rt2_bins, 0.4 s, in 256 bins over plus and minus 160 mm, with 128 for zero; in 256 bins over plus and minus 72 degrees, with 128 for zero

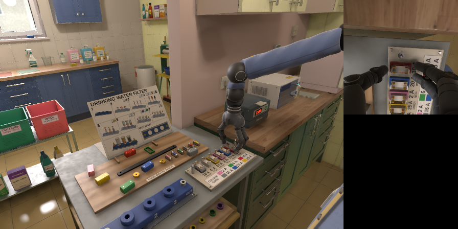R 649 -422 35, -1 0 -100, -100 -6 1, 59, tips 0 -42 176, 15 40 178, -15 40 178. Base. Camera 107 310 596, 75 -52 -41, -59 -81 -4

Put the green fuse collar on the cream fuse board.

0 128 128 140 128 128 128 152 128 128 128 128 128 128 128 128 128 128 128 128
